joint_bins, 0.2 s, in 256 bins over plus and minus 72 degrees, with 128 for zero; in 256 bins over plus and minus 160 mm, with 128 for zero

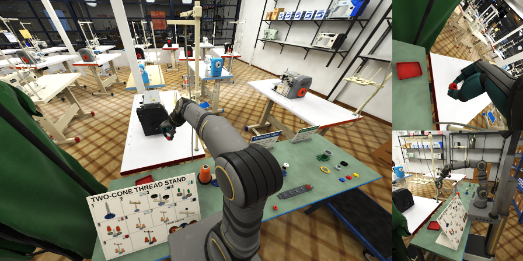R joints -11 3 -9 101 28 48 -48, 493 88 348, 0 0 -100, 80 60 0, 8, tips 13 23 104, 13 49 105, 5 38 53. Torso joints 573. Base. Camera 19 129 775, 72 -27 -64, -36 -93 0

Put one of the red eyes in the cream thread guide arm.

131 123 125 127 123 132 135 0 128 128 128 128 128 128 128 128 128 128 128 128 128
